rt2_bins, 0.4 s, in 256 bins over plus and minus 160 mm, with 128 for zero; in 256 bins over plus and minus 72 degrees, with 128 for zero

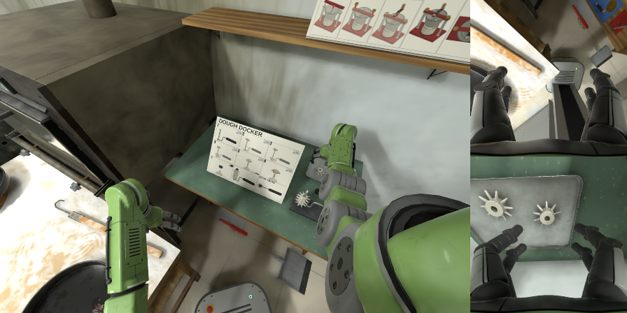R 564 -604 67, 17 -14 -98, 67 74 1, 81, tips 18 -48 147, 18 48 147, -18 48 147, -18 -48 147. L 394 200 129, 0 0 -100, 0 -100 0, 126, tips 18 74 147, 18 -74 147, -18 -74 147, -18 74 147. Base. Camera 109 -21 810, 62 -15 -77, -24 -97 0

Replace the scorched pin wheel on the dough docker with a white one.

0 128 127 116 128 129 129 131 128 138 128 128 119 128 128 119 128 128 137 128 128 128 128 128 128 128 0 128 128 128 128 128 128 128 128 128 128 128 128 128 128 128
